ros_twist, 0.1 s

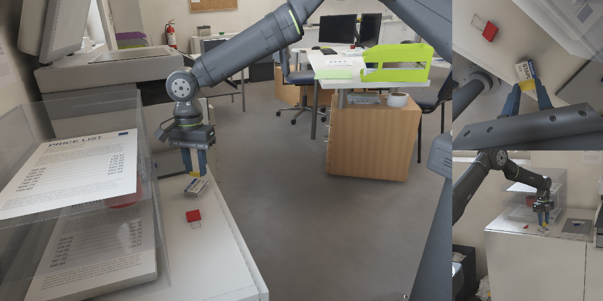R 251 681 59, 0 0 -100, 62 78 0, 31. Camera -398 756 411, 88 -22 -42, -27 -96 -7

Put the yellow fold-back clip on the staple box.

twist: {linear: {x: 0.010, y: 0.000, z: -0.020}, angular: {x: -0.02, y: 0.03, z: 0.04}}
gripper: {position: 0.021}
